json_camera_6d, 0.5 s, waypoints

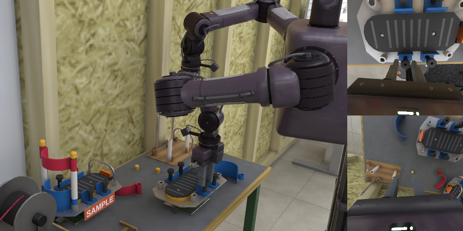R 54 -47 1548, -6 94 34, -29 31 -90, 31. L 102 206 1359, -5 94 34, 64 -23 73, 31. Base. Camera 760, 5 -94 -34
{"right": {"position": [0.054, -0.047, 1.548], "rotation": [0.955, 0.150, -0.255, -0.291, 0.313, -0.904], "gripper": 0.031}, "left": {"position": [0.102, 0.206, 1.359], "rotation": [-0.767, -0.257, 0.588, 0.640, -0.230, 0.734], "gripper": 0.031}, "base": [0.000, 0.000, 0.000]}

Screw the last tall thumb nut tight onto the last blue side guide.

{"right": {"position": [0.054, -0.047, 1.549], "rotation": [0.955, 0.151, -0.255, -0.291, 0.312, -0.905], "gripper": 0.031}, "left": {"position": [0.102, 0.205, 1.359], "rotation": [-0.767, -0.257, 0.588, 0.640, -0.231, 0.733], "gripper": 0.000}, "base": [0.000, 0.000, 0.000]}
